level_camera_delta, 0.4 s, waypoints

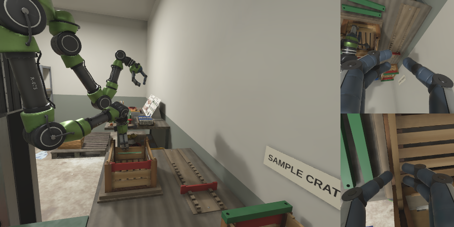R -240 387 919, 16 98 -6, 25 -10 -96, 15, tips 0 -16 145, 12 16 146, -12 16 146. L -199 19 1175, 41 85 -33, 86 -24 45, 18, tips 0 18 145, 12 -17 146, -12 -17 146. Base. Camera 490, 1 18 98, 100 -6 0

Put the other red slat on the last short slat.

R505480497500502500503t500498501i500501500m500501500 L500500500500500500501t500500500i500500500m500500500 B500500500
